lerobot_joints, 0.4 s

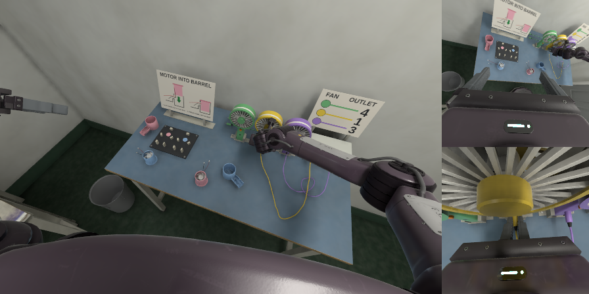R joints 59 21 -89 67 -35 -48 122, 641 -105 60, 59 -12 -80, -20 -98 0, 10. L joints 46 135 -55 117 -28 45 -72, 380 470 435, 56 -39 -73, -22 -92 32, 110. Torso joints 841. Base. Camera 126 14 741, 56 9 -82, 15 -99 0
{"right_j1.pos": 58.5, "right_j2.pos": 21.4, "right_j3.pos": -88.6, "right_j4.pos": 67.0, "right_j5.pos": -34.5, "right_j6.pos": -48.1, "right_j7.pos": 122.2, "right_grip.pos": 9, "left_j1.pos": 46.5, "left_j2.pos": 134.6, "left_j3.pos": -55.3, "left_j4.pos": 117.3, "left_j5.pos": -28.0, "left_j6.pos": 45.1, "left_j7.pos": -72.2, "left_grip.pos": 100, "t1.pos": 840.9, "forward.pos": 0.0, "left.pos": 0.0, "turn_left.pos": 0.0}

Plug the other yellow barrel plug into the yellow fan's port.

{"right_j1.pos": 58.6, "right_j2.pos": 21.4, "right_j3.pos": -88.6, "right_j4.pos": 66.9, "right_j5.pos": -34.6, "right_j6.pos": -48.1, "right_j7.pos": 122.2, "right_grip.pos": 21, "left_j1.pos": 46.5, "left_j2.pos": 134.6, "left_j3.pos": -55.3, "left_j4.pos": 117.3, "left_j5.pos": -28.0, "left_j6.pos": 45.1, "left_j7.pos": -72.2, "left_grip.pos": 100, "t1.pos": 840.9, "forward.pos": 0.1, "left.pos": 0.1, "turn_left.pos": 0.0}
